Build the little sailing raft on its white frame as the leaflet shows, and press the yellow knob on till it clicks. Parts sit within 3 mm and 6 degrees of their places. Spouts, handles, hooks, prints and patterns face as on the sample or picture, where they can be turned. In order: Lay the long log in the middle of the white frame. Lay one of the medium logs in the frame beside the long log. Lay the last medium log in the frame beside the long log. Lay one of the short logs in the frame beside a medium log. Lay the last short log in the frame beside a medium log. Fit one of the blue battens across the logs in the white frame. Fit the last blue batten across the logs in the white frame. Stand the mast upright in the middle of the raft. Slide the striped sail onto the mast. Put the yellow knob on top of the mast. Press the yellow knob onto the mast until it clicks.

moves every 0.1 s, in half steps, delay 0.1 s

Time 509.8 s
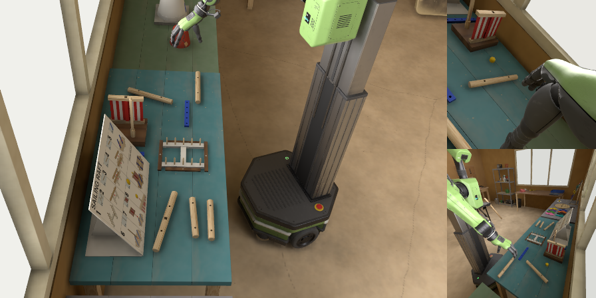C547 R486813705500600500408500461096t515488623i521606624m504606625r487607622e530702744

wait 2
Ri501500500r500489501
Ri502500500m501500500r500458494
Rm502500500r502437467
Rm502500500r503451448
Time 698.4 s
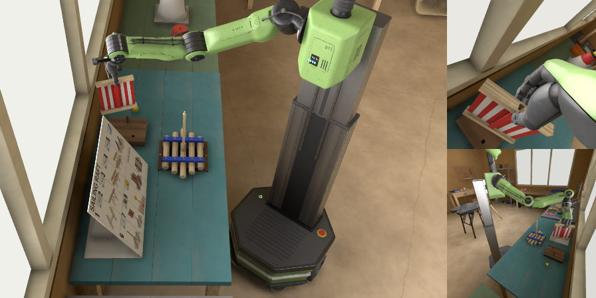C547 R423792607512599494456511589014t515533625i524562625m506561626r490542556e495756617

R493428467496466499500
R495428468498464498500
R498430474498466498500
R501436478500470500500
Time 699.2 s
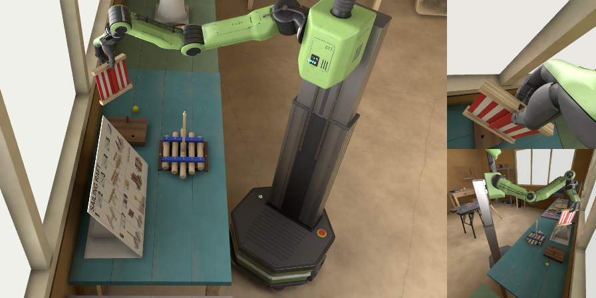C547 R422765596516599497422514561014t515533625i524562625m506561626r490542556e492748614

hold
hold
hold
B495500503
B486500509
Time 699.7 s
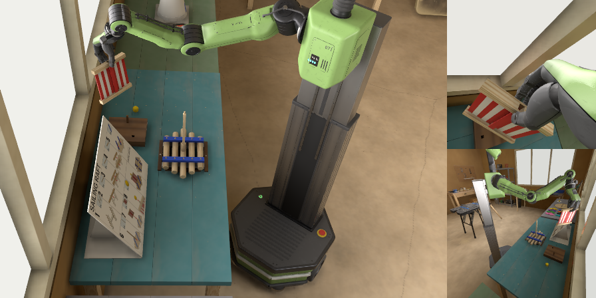C547 R422765596516599497422514561014t515533625i524562625m506561626r490542556e492748614

B476500517
B467499524
R507496505 B458499531
B450498535
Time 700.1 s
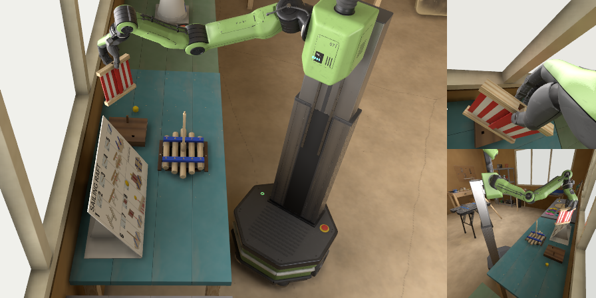C547 R427765595516599498419515557014t515533625i524562625m506561626r490542556e497748616

R502498500 B444498539
B439498542
B435497544
B433497547
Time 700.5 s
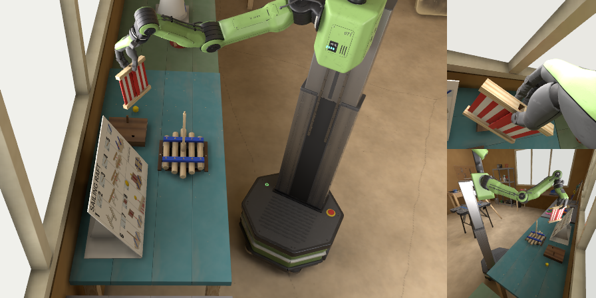C547 R443765593516599500413514547014t515533625i524562625m506561626r490542556e510748622

B432497547
B433497546
B435497545
B439497542
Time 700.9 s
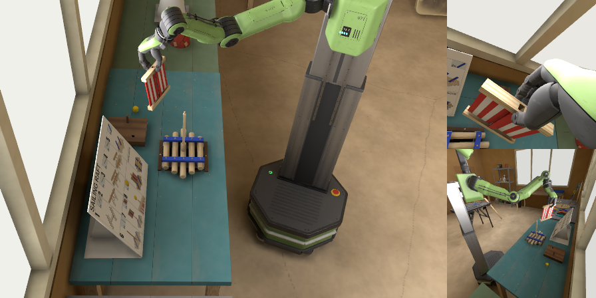C547 R463765593516599502407514534014t515533625i524562625m506561626r490542556e524748631

B443498539
B450498534
B457498529
B465499524
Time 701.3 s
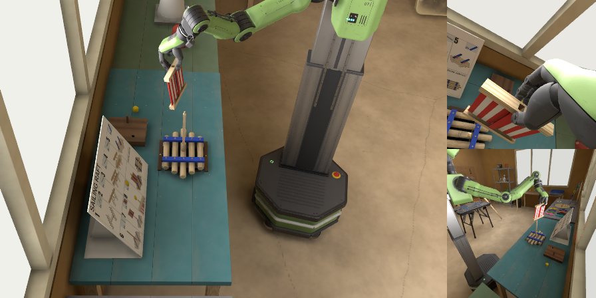C547 R479765596516599504404514523014t515533625i524562625m506561626r490542556e536748641

B475499516
R498502498 B485499510
B494499504
R497502496
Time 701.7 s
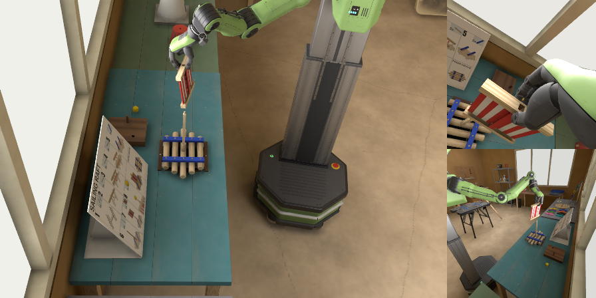C547 R486765599515599504403514517014t515533625i524562625m506561626r490542556e540748646

hold
hold
hold
hold
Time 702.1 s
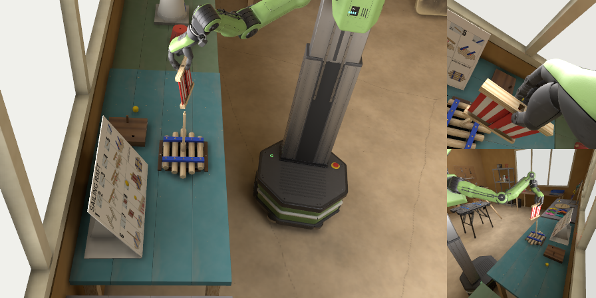C547 R486765598515599505403514517014t515533625i524562625m506561626r490542556e540748647

hold
hold
R501502494500496502500 B500500500
R502504488499492506500
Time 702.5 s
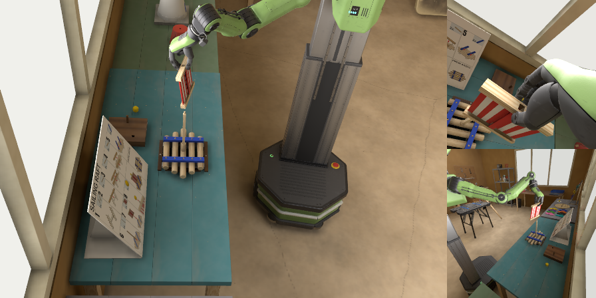C547 R486765598515599505402514517014t515533625i524562625m506561626r490542556e540748646

R503508479497484510500
R504510469498478512500
R505512465498476512500
R507512467498476512500
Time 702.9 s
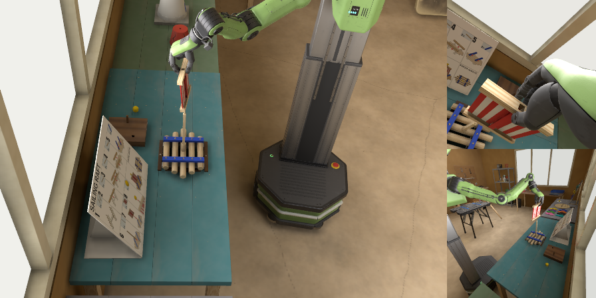C547 R486767594508600505400508506014t515533625i524562625m506561626r490542556e541751647

R506508475497482510500
R504504483497488508500
hold
R502500498
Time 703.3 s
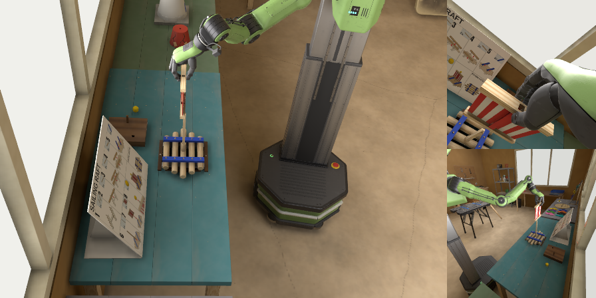C547 R487769588499600504400500492014t515533625i524562625m506561626r490542556e543754647

hold
hold
R504500499t499512496i500496499m500493497r500501500
R508502501
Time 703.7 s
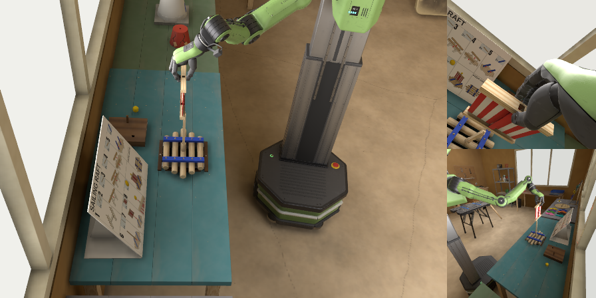C547 R487769588499600504400499492014t515533625i524562625m506561626r490542556e543755647

R510506501
R510508501502500500500
R508510501
R506508499
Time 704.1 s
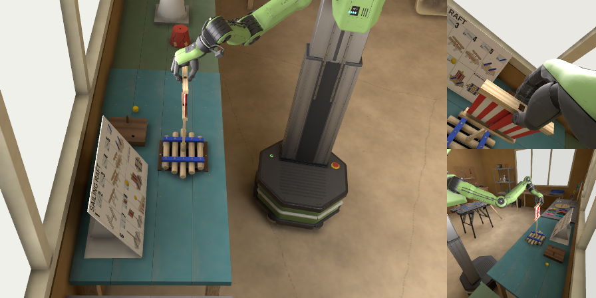C547 R489770588499600504400499492014t514533625i524562625m507561626r490543556e543756648

hold
hold
hold
R500500502498502502500t501512496
R499500504
